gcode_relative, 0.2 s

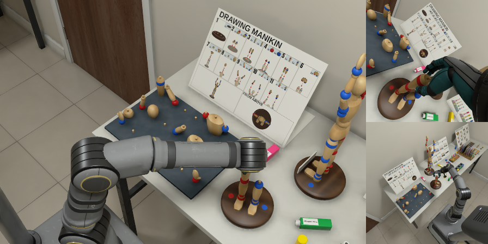R 458 -161 1001, 2 3 -100, 92 39 3, 37, tips 13 15 105, 20 64 105, 6 64 106. Base. Camera -96 -493 1885, 46 47 -76, 71 -70 -1

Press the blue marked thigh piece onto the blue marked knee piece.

G91 G1 X0.0 Y0.1 Z2.3 A0.0 B0.0 C0.0 S37.2
M100 (thumb) -0.1 1.1 0.0
